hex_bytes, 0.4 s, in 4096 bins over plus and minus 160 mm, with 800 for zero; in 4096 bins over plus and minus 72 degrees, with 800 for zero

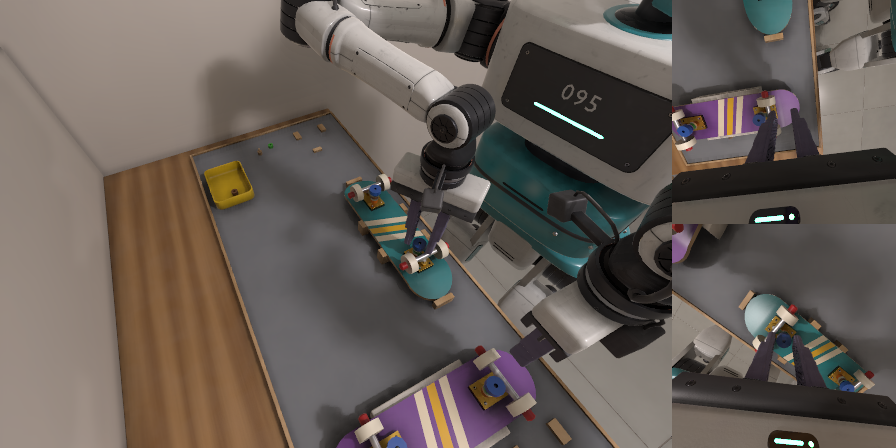R 142 497 343, -1 100 0, -85 0 53, 29. L 244 445 135, 0 100 0, 90 0 43, 23. Base. Camera 588, -2 79 61, 100 2 0

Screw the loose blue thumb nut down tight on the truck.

8007FD8048067FF804FF3800800800800800800D14800800800
